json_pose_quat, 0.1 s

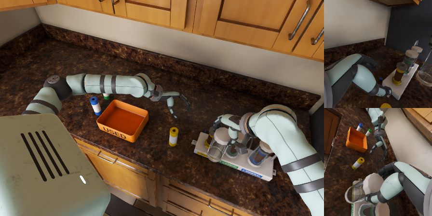R 457 -240 254, -1 0 -100, 59 80 0, 50, tips 12 8 105, 18 70 105, 3 71 105. L 539 -69 186, -28 -71 -65, -93 36 0, 56, tips 13 -5 104, 18 -73 106, 3 -74 105. Base. Camera 78 -210 777, 57 29 -77, 46 -89 1
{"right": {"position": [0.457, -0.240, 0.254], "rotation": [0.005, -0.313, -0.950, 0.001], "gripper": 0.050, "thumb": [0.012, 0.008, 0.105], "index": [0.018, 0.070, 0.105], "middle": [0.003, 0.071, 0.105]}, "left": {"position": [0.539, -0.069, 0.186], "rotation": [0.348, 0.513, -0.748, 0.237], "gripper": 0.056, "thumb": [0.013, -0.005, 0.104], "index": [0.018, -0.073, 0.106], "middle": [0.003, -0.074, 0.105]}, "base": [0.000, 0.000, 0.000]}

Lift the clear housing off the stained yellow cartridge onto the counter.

{"right": {"position": [0.446, -0.244, 0.198], "rotation": [0.010, -0.424, -0.906, -0.003], "gripper": 0.035, "thumb": [0.014, 0.035, 0.100], "index": [0.017, 0.051, 0.102], "middle": [0.004, 0.062, 0.104]}, "left": {"position": [0.539, -0.068, 0.186], "thumb": [0.012, -0.004, 0.104]}}
